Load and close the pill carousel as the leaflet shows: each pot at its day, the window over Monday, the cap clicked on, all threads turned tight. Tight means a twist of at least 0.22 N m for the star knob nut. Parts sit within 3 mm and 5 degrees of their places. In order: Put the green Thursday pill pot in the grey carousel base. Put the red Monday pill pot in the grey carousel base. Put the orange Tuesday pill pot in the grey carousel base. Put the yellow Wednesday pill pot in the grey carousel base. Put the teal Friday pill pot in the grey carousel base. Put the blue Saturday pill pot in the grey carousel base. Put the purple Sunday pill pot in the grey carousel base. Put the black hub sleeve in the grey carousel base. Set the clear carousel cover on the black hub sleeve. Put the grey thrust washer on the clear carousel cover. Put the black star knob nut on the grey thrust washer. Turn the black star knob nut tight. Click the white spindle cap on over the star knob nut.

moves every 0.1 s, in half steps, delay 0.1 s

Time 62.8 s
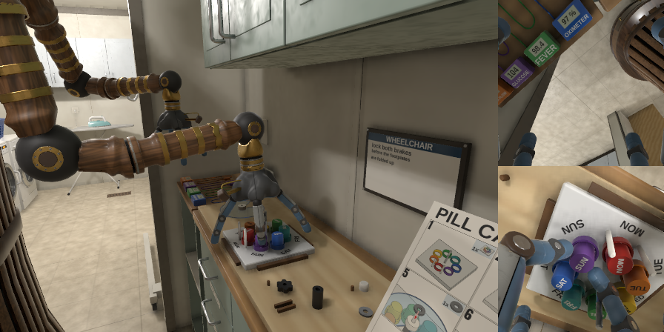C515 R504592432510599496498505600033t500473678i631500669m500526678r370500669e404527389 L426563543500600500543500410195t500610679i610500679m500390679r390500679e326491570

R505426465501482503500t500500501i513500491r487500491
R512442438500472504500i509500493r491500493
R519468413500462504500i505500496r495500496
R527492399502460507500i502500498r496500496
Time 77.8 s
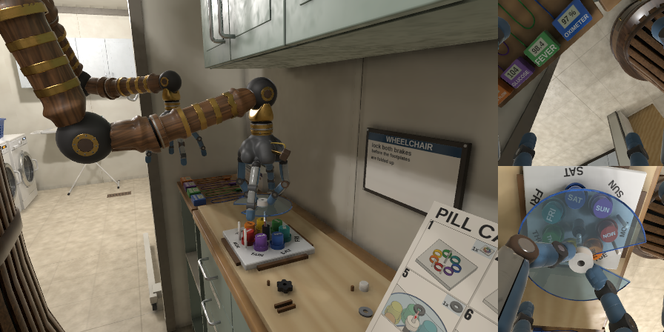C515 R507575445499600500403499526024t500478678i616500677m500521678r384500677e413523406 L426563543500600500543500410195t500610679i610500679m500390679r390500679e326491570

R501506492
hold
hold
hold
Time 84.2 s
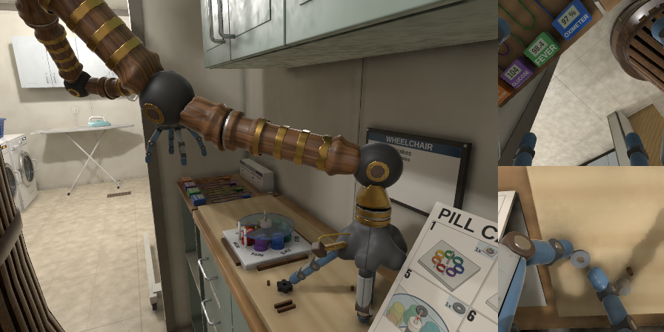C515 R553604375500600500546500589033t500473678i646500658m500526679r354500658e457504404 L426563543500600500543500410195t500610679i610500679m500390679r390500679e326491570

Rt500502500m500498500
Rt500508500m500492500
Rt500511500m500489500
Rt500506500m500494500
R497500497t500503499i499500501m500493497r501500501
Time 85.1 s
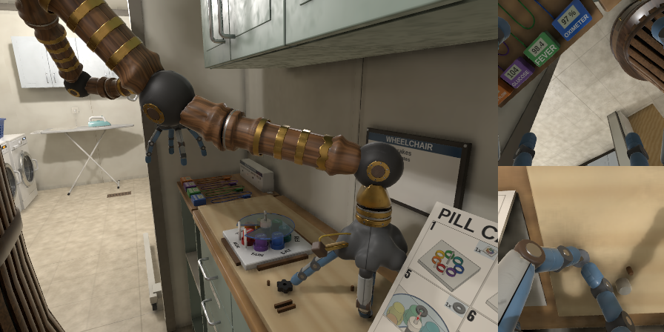C515 R553604375500600500546500589008t500486677i639500663m500514676r359500662e457504404 L427563543500600500543500410195t500610679i610500679m500390679r390500679e326491570

R493470512500496500500i492500506r508500506
R488462525500494500500i492500505r507500505
R481460544500492500500i492500505r508500505
R472462560500488500500i492500505r505500503
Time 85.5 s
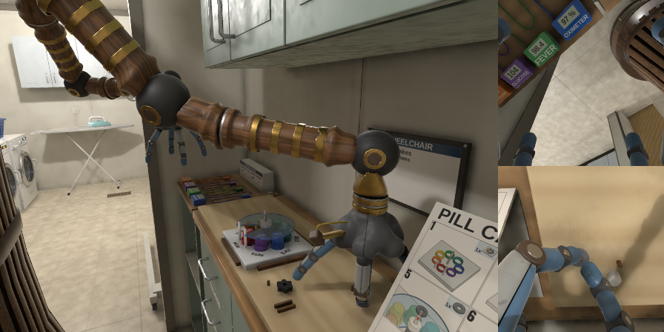C515 R552597379500600500543500590008t500485678i630500670m500513676r369500669e452506409 L427563543500600500543500410195t500610679i610500679m500390679r390500679e326491570

R465466577500484500500i492500505r504500503e457514537
R458470585501484503500i491500505r505500503e453514537
R455472588501484503500i494500503r503500502e451514532
R451472586501482503500i496500502r499500499e449516525
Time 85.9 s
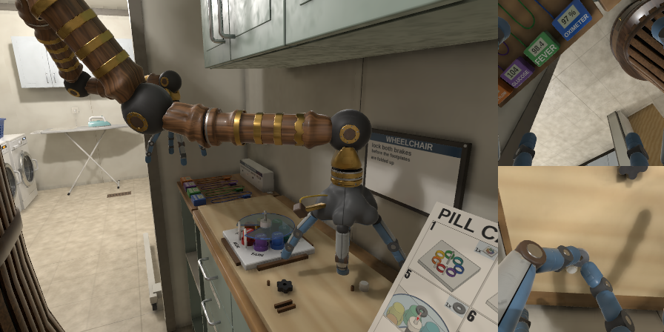C515 R544590397501600500533500595008t500485678i620500675m500513676r375500674e439511416 L426563543500600500543500410195t500610679i610500679m500390679r390500679e326491570

R449472585502482501500i497500501r499500499e449514521
R445472584502484501500i497500501
R442472581501484503500r503500501
R439472579501482503500r504500502
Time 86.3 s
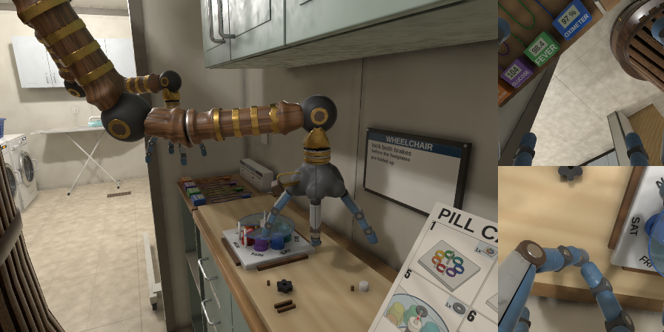C515 R533583416501600500520500598008t500485678i616500677m500513676r375500673e426515418 L426563543500600500543500410195t500610679i610500679m500390679r390500679e326491570

R436474576501482503500r504500502e455512506
R435474573501482503500r505500502e457510505
R437476568501484503500e463510501
R440480560501486503500r503500501e468508498
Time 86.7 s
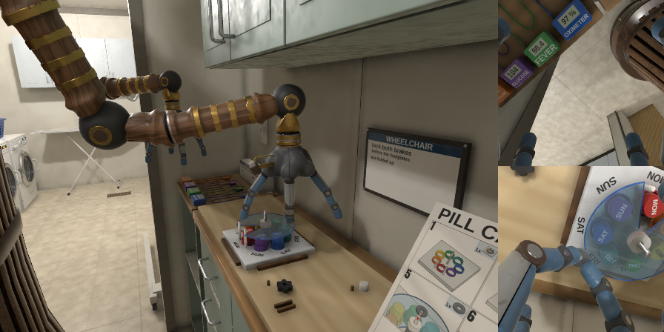C515 R519577433501600499507500600008t500485678i616500677m500513676r381500676e414519417 L426563543500600500543500410195t500610679i610500679m500390679r390500679e326491570

R449488549501488503500r503500501
R457496537501490503500
R472506523
R482512512
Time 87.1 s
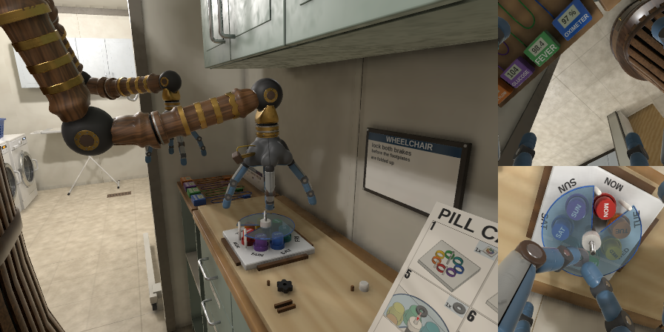C515 R509575443501600499499501600008t500485678i616500677m500513677r384500677e409521415 L426563543500600500543500410195t500610679i610500679m500390679r390500679e326491570

hold
R498502499
hold
hold
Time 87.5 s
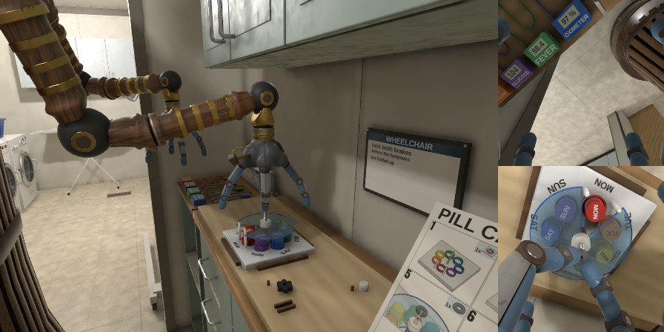C515 R508577444500600500499500600008t500485678i616500677m500513676r384500677e409521415 L426563543500600500543500410195t500610679i610500679m500390679r390500679e326491570

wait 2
R497498497
hold
R500498496
hold
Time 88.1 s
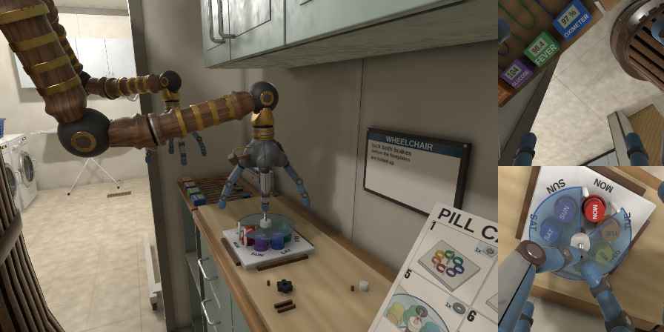C515 R508577444500600500499500600008t500485678i616500677m500513676r384500677e409521414 L426563543500600500543500410195t500610679i610500679m500390679r390500679e326491570

hold
hold
R497500501
R499504504
R499506502
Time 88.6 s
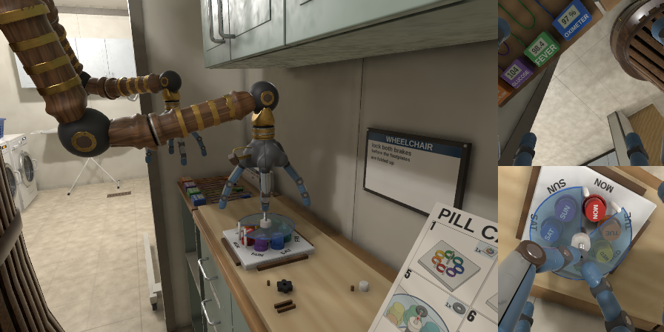C515 R508577445500600500499500600008t500485678i616500677m500513677r384500677e409521415 L426563543500600500543500410195t500610679i610500679m500390679r390500679e326491570

R500506500
R499508497
R499512497
R497516497
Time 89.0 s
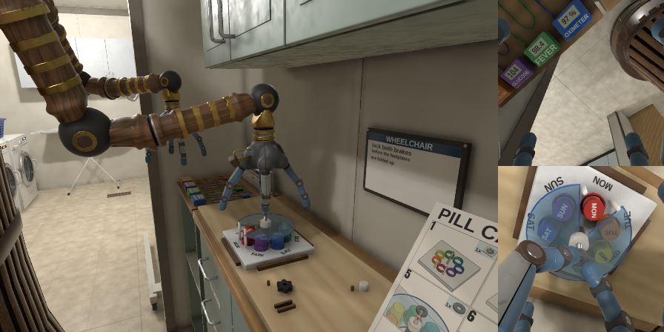C515 R508579445500600500499500600008t500485678i616500677m500513676r384500677e409521414 L426563543500600500543500410195t500610679i610500679m500390679r390500679e326491570

R497520497
R499522497
R499522497
R499518497
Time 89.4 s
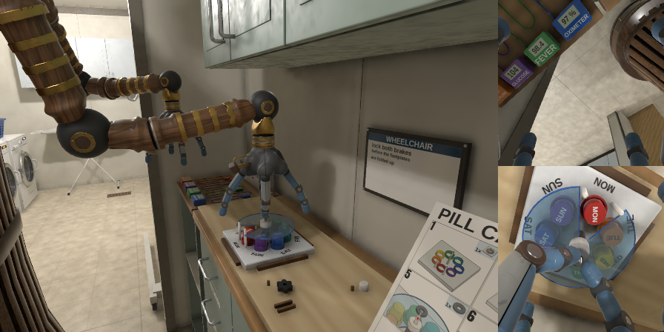C515 R508584445500600500499500600008t500485678i616500677m500513676r384500677e409521413 L426563543500600500543500410195t500610679i610500679m500390679r390500679e326491570

R499512497
hold
hold
R499500497
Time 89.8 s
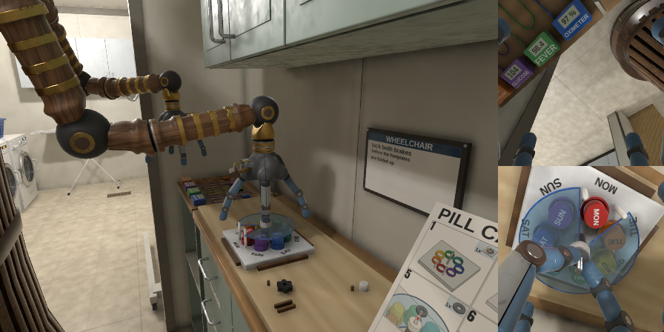C515 R508586445500600500499500600008t500486677i616500677m500513677r384500677e409521413 L426563543500600500543500410195t500610679i610500679m500390679r390500679e326491570

R499498497t500499499i508500496m500500499r492500496
Rt500493501i517500491m500507501r483500491
Rt500489501i523500487m500513502r475500484
Rt500490502i520500487r483500489
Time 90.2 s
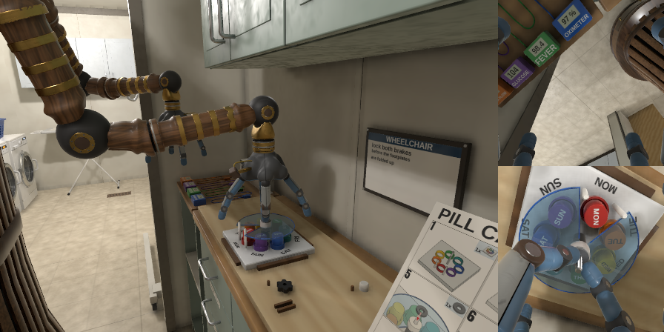C515 R508586445500600500499500600015t500481678i627500671m500516677r373500671e409521413 L426563543500600500543500410195t500610679i610500679m500390679r390500679e326491570

R499496497i514500489m500508502r487500490
R500482496i508500493r493500494
R504466491t500499500m500502501r494500495
R518452477500506500500i505500496e515488527
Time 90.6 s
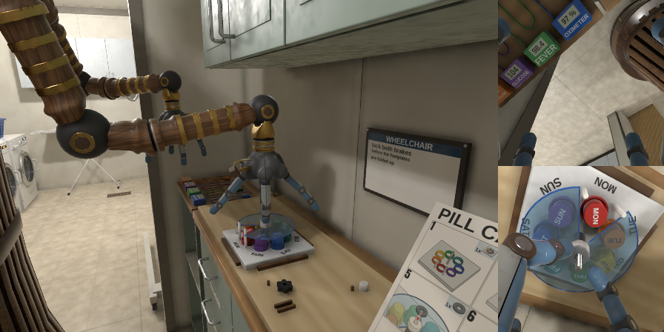C515 R508583445500600500499500600033t500474679i642500661m500526679r357500659e409521413 L426563543500600500543500410195t500610679i610500679m500390679r390500679e326491570

R533452459500512500500m500501500r498500499
R544476442502518501500
R549508425500524500500i501500499
R544528416500526500500
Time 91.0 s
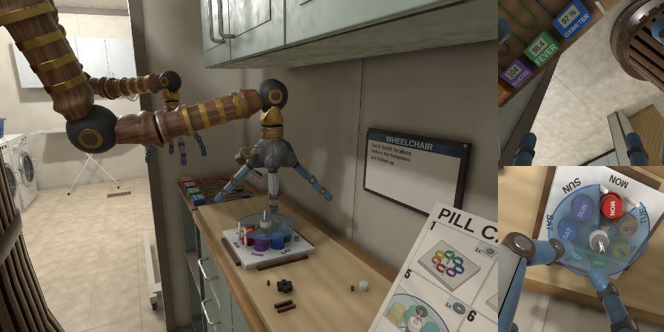C515 R516576435500600501509499600034t500473679i646500657m500527679r354500657e415519417 L426563543500600500543500410195t500610679i610500679m500390679r390500679e326491570

R533534412500524500500e523496496
R516538410500524500500e511502487
R501538410499524497500e501508475
R488538409499524497500
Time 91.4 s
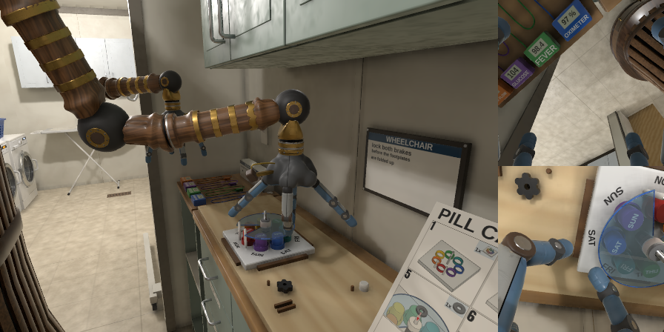C515 R522584416499600501528500596034t500473679i646500657m500527679r354500658e418519413 L427563543500600500543500410195t500610679i610500679m500390679r390500679e326491570

R479538412501524498500
R474540419500524500500
R473538433500520500500
R478532457500512500500
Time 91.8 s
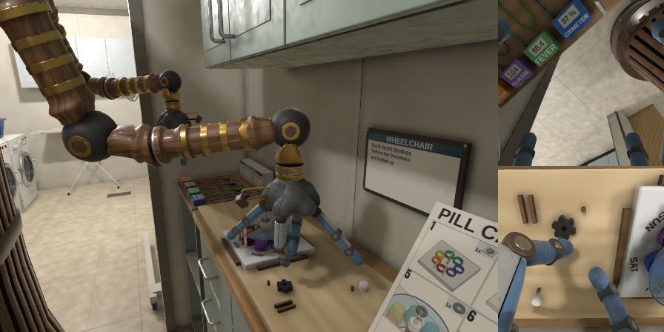C515 R518593399500600501545499589034t500473679i646500657m500527679r354500658e413523404 L426563543500600500543500410195t500610679i610500679m500390679r390500679e326491570

R486526475
R493514491500502500500
hold
hold
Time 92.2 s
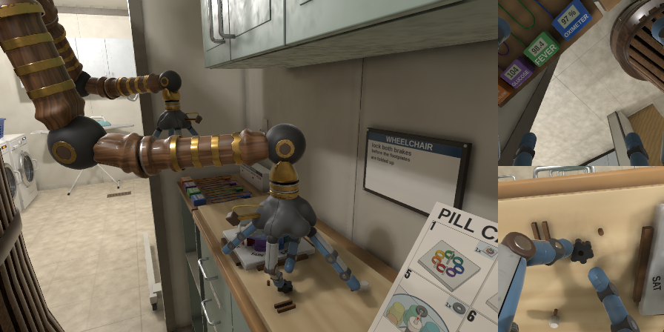C515 R516598394500600501549499587034t500473679i646500657m500527679r354500658e411524401 L426563543500600500543500410195t500610679i610500679m500390679r390500679e326491570

hold
R499516497e505498510
R500532496498500499500t500503500m500497500e506498511
R499530497t500505500m500495500e506498507
